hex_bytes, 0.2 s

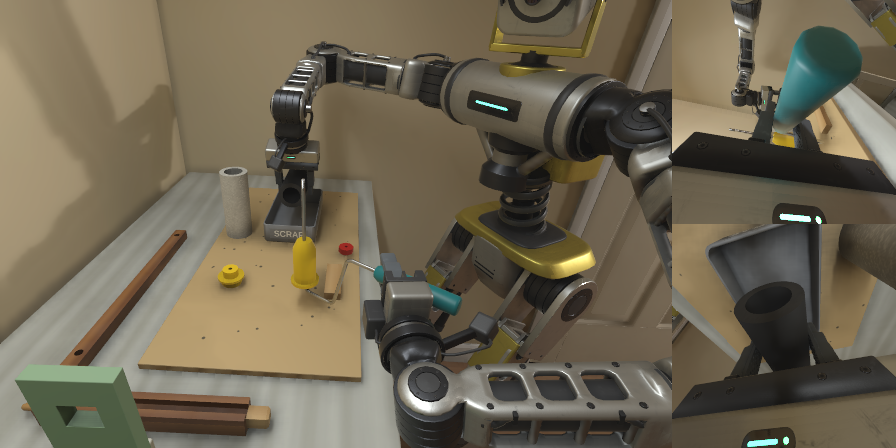R -82 345 796, 1 95 31, -100 0 6, 57. L 84 307 424, -6 -1 100, 1 100 1, 25. Base. Camera 448, 2 48 88, 100 -4 0

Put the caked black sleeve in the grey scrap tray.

8677FF93F8027FC7F1889800800800800800800FF6800800800
